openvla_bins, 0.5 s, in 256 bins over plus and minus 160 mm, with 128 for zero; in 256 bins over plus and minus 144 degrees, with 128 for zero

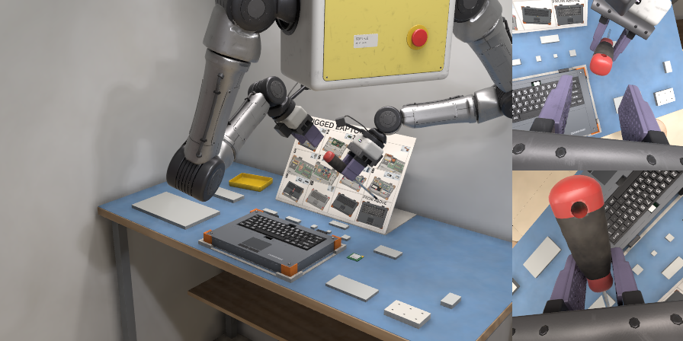R 244 4 1708, -61 78 12, -18 -29 94, 30. L 140 -86 1655, 65 61 45, 44 18 -88, 52. Base. Camera 829, -1 -94 -34

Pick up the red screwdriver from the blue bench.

108 111 125 129 121 130 0 128 128 128 128 128 128 142 128 128 128
